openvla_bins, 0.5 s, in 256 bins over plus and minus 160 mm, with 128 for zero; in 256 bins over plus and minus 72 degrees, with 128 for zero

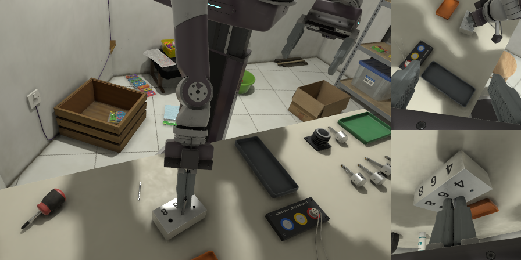R -23 146 560, -9 99 11, 99 8 12, 5. L 244 -153 582, -51 86 3, -75 -46 47, 94. Camera 529, 14 -75 -65

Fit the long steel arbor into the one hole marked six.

128 128 128 128 128 128 55 128 128 128 128 128 128 255
